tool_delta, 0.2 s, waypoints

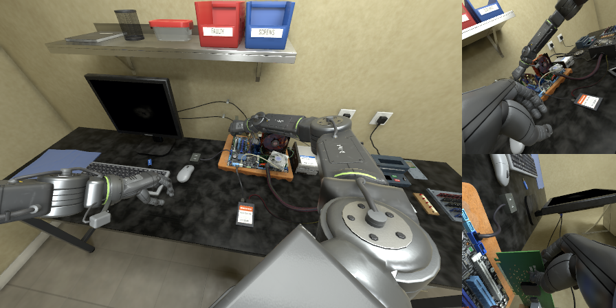R 19 511 676, -9 81 59, -99 -15 6, 0, tips 12 35 103, 20 42 105, 6 43 105, -8 36 47, -18 35 43. L -183 396 234, 34 94 4, -56 23 -79, 17, tips 13 -25 104, 20 -54 105, 6 -55 105, -8 -34 56, -18 -33 50. Camera 644, 0 70 72, 100 0 0

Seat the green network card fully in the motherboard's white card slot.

R505498506501502502500t507535477i493479487m497483489r500500500l500500500 L500500500500500500499t500500500i500500500m500499500r500500500l500500499
